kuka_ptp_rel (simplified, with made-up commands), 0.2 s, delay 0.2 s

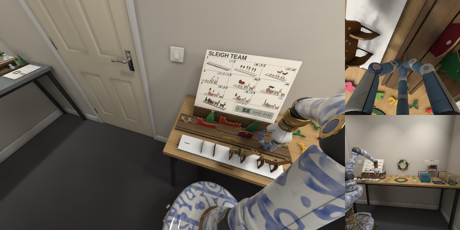R joints 29 15 5 109 -2 56 -19, 434 -171 54, 0 0 -100, 100 -8 0, 1, tips 0 -10 147, 6 5 146, -7 5 146. Torso joints 401. Base. Head 16 48. Camera 16 173 604, 65 19 -74, 28 -96 0

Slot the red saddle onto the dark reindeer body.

PTP_REL {A1 -0.67, A2 -2.73, A3 -1.77, A4 1.18, A5 0.86, A6 1.48, A7 10.74}
GRIP(0.0)
